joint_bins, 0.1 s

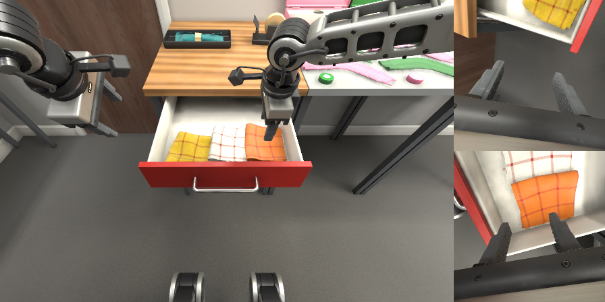R joints 104 27 -115 98 -88 68 -21, 473 -100 817, 14 0 -99, 99 1 14, 56. L joints 122 61 -122 128 -104 68 -21, 430 238 891, 43 0 -90, -90 -1 -43, 70. Torso joints 306. Base. Head 0 52. Camera 115 0 1172, 62 0 -79, 0 -100 0

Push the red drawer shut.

129 128 127 131 125 127 132 111 128 128 128 128 128 128 128 162 128 128 128 128 128 128
